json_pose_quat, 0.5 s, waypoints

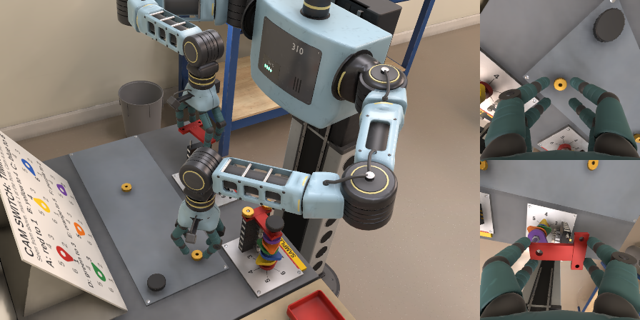R 321 -55 173, 0 -1 -100, 12 -99 1, 81, tips 19 -51 131, 19 47 131, -19 45 131, -19 -44 131. L 461 157 54, 0 0 -100, 69 -72 0, 28, tips 19 22 131, 19 -22 132, -19 -23 132, -19 22 131. Camera 853 699 887, -50 -56 -65, -79 60 9
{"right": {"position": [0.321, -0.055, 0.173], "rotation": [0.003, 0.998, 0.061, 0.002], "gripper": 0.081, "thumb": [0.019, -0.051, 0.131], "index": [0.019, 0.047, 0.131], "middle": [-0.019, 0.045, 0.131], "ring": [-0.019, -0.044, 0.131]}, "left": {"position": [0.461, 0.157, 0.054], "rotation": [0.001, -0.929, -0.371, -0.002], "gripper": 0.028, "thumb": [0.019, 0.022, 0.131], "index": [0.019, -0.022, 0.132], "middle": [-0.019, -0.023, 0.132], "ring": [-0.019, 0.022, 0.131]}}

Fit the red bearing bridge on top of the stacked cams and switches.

{"right": {"position": [0.308, -0.030, 0.169], "rotation": [0.000, 0.999, -0.046, 0.003], "gripper": 0.067, "thumb": [0.019, -0.043, 0.131], "index": [0.019, 0.039, 0.132], "middle": [-0.019, 0.038, 0.132], "ring": [-0.019, -0.042, 0.131]}, "left": {"index": [0.019, -0.023, 0.131]}}
